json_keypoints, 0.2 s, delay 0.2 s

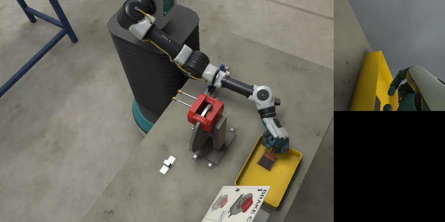R 744 -300 806, 8 -67 -74, 95 -17 26, 8, tips 17 30 107, 20 62 108, 7 45 63, -10 43 56, -22 41 51. Base. Camera 792 -846 1950, -38 37 -85, 82 55 -13
{"arm": {"points": [734.5, -219.7, 894.0, 731.0, -298.0, 802.1, 757.7, -302.8, 809.4], "thumb": [17.4, 30.3, 106.8], "index": [19.7, 61.9, 108.2], "middle": [6.7, 44.7, 62.6], "ring": [-10.4, 42.9, 55.7], "little": [-21.9, 41.4, 50.6]}, "base": [0.0, 0.0, 0.000]}

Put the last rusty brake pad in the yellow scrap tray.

{"arm": {"points": [734.2, -220.0, 893.6, 725.7, -297.4, 800.3, 762.3, -303.9, 810.3], "thumb": [17.3, 23.3, 106.8], "index": [17.3, 69.9, 107.4], "middle": [5.8, 44.3, 70.8], "ring": [-10.4, 40.2, 63.7], "little": [-21.0, 39.0, 56.6]}}
